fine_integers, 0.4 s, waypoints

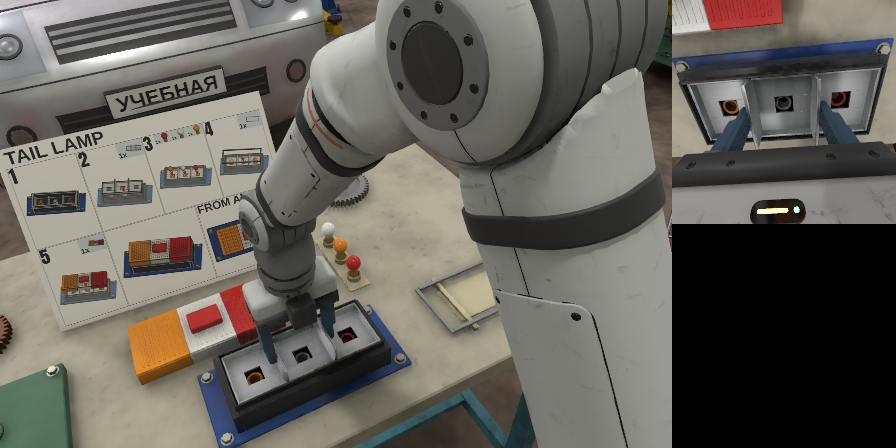R 438 241 70, -1 0 -100, 37 -93 0, 75. Camera -4 190 639, 77 -2 -64, -8 -100 -6
43819,24103,7021,30821,5938,-186,7540

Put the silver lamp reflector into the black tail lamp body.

43824,24107,6086,30819,5942,-180,6952
